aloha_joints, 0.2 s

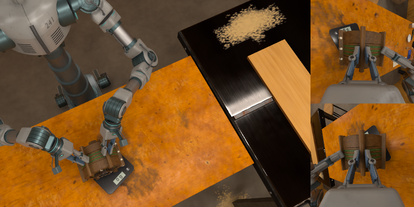R joints 46 24 -40 107 -136 83 63, 565 -57 209, 50 42 -76, -6 -86 -51, 15. L joints 49 25 -42 103 -129 80 55, 571 45 208, 44 -47 -76, -6 -86 50, 15. Torso joints 500. Base. Camera 847 130 1424, -29 14 -95, 44 90 0
[0.853, 0.432, -0.733, 1.800, -2.249, 1.389, 0.967, 0.15, 0.803, 0.420, -0.693, 1.871, -2.365, 1.452, 1.099, 0.15, 0.500, 0.000, 0.000, 0.000]

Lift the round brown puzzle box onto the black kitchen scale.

[0.820, 0.441, -0.743, 1.799, -2.265, 1.353, 0.956, 0.00, 0.767, 0.428, -0.703, 1.868, -2.387, 1.414, 1.094, 0.00, 0.501, 0.000, 0.000, 0.000]
